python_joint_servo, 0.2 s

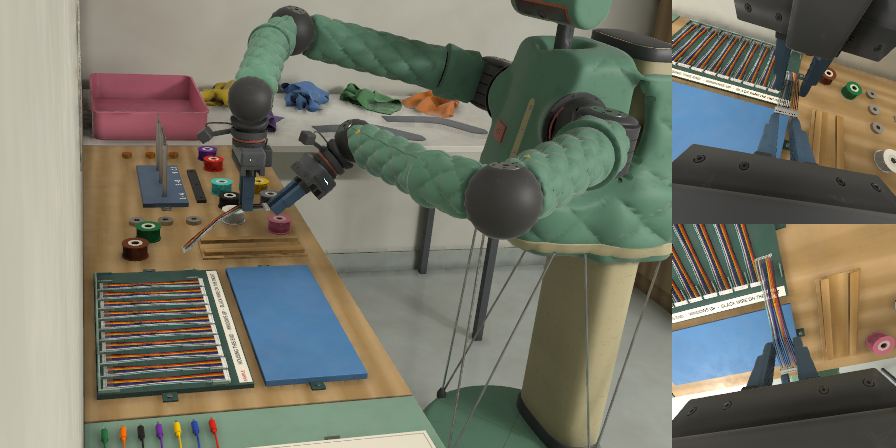R joints 102 13 -100 88 -78 83 -107, 783 136 946, 0 0 -100, 0 -100 0, 26. L joints 94 46 -99 131 37 -86 94, 721 133 935, 76 6 -64, 7 -100 -1, 16. Torso joints 558. Base. Camera 1077 1688 1545, -28 -89 -37, -96 26 9
right.servo_j([1.782, 0.232, -1.746, 1.541, -1.367, 1.454, -1.866])
right.gripper.move(0.026)
left.servo_j([1.646, 0.809, -1.729, 2.292, 0.653, -1.493, 1.636])
left.gripper.move(0.016)
torso.move(0.558)
base.move(0.000, 0.000, 0.000)

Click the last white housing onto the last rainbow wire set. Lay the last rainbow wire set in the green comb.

right.gripper.move(0.000)
left.servo_j([1.644, 0.807, -1.729, 2.288, 0.652, -1.491, 1.634])
